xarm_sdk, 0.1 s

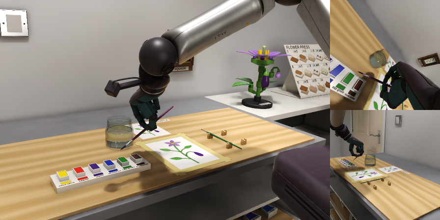R 411 361 90, 11 -26 -96, 94 34 2, 0, tips 17 37 106, 19 53 109, 7 44 65, -10 42 58, -21 40 53. Base. Camera -306 469 359, 94 -20 -28, -19 -98 4
arm.set_servo_cartesian([411.3, 360.6, 90.1, 179.1, 16.4, 109.3])
arm.set_gripper_position(0)
arm.move_thumb(17.5, 36.9, 106.4)
arm.move_index(19.3, 52.6, 108.5)
arm.move_middle(6.5, 44.2, 64.6)
arm.move_ring(-10.4, 42.4, 57.7)
arm.move_little(-21.0, 39.9, 53.3)
base.move(0.0, 0.0, 0.0)

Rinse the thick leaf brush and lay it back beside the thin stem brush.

arm.set_servo_cartesian([446.4, 311.2, 88.1, 179.1, 16.5, 109.3])
arm.set_gripper_position(5)
arm.move_thumb(17.7, 40.3, 105.0)
arm.move_index(20.0, 48.5, 106.2)
arm.move_middle(6.5, 44.4, 65.3)
arm.move_ring(-10.6, 42.6, 57.2)
arm.move_little(-20.3, 39.9, 53.6)
base.move(-0.2, -0.1, 0.0)
